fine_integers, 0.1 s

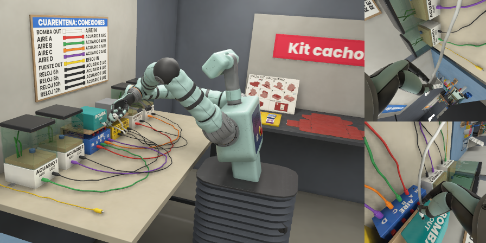R 675 59 964, 62 -32 -72, 13 94 -31, 0, tips 13 31 103, 14 47 104, 5 38 53. L 471 336 1110, -30 88 -37, -95 -26 17, 0, tips 13 -31 104, 13 -48 105, 6 -38 55. Base. Camera -151 1435 1501, 30 -91 -30, -94 -33 7
67457,5947,96399,198,24198,-4383,0,1343,3134,10335,1421,4710,10436,540,3795,5259,47100,33571,110981,-16781,14474,13021,0,1276,-3094,10436,1350,-4760,10544,557,-3758,5465,0,0,0

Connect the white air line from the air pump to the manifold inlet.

67894,6001,96423,204,24175,-4367,0,1365,4103,10001,1568,3753,10074,539,3795,5249,47086,33564,110996,-16783,14474,13020,0,1366,-3768,10235,1444,-4126,10346,556,-3758,5478,-2,-3,1
